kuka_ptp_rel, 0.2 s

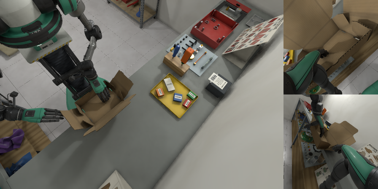R joints -19 21 17 122 72 -70 -57, 365 -222 893, 22 27 -94, 59 73 35, 96, tips 16 -21 118, 21 115 119, 4 115 120, -13 115 116, -29 113 96. L joints 5 17 -34 117 0 -81 31, 392 61 836, -10 1 -100, -99 14 10, 96, tips 15 24 116, 21 -119 116, 4 -118 117, -12 -119 114, -28 -115 94. Torso joints 324. Base. Camera 813 1 1673, -24 30 -92, 68 73 6

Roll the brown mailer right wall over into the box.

R: PTP_REL {A1 0.38, A2 0.03, A3 -0.30, A4 -0.35, A5 -0.17, A6 0.09, A7 0.04}
